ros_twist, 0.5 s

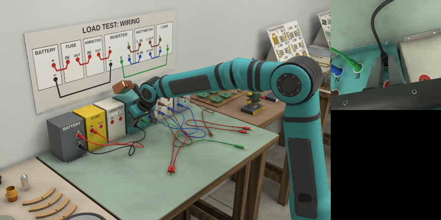R 833 -169 53, 52 -17 -84, 30 95 0, 11. Camera 105 1005 742, 40 -82 -42, -90 -44 0

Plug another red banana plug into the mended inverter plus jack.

twist: {linear: {x: -0.003, y: 0.001, z: 0.002}, angular: {x: 0.01, y: -0.02, z: 0.00}}
gripper: {position: 0.024}
